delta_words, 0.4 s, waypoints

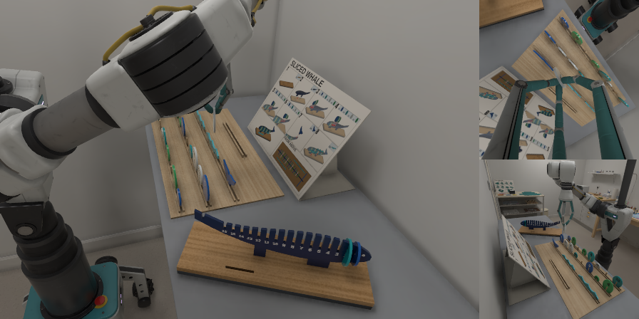R -43 354 708, -3 100 1, -59 -3 80, 1, tips 0 -5 199, 9 5 199, -4 2 199. Base. Camera 1429, 3 59 81, 100 -5 0

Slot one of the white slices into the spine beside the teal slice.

R right 112 near 134 cw 8 tipleft 1 open 4t500511496i485491493m516491492 B500500500
